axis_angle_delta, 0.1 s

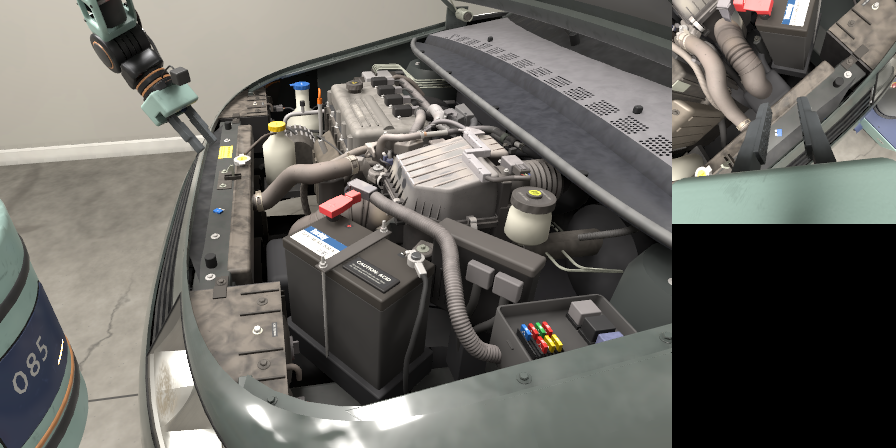R 294 486 892, 56 -33 -76, -53 -85 -2, 28. Camera 414 -361 1240, 11 84 -53, 99 -15 -2

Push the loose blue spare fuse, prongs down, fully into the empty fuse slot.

position: -0.7 0.9 -1.3; rotation: -0.08 -0.15 0.99 21.3
